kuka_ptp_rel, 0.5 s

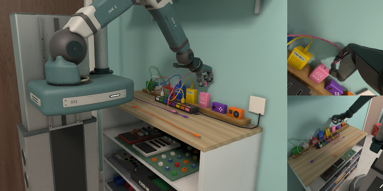R joints -90 45 98 -20 3, 42 688 134, -3 35 -94, 3 94 35, 2, tips 18 34 107, 18 57 108, 7 45 63. Torso joints 712. Base. Camera 813 -273 376, -78 58 -24, 60 80 1

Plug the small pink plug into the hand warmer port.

PTP_REL {A1 0.00, A2 -0.04, A3 0.05, A4 -0.03, A5 0.00}
GRIP(0.0)
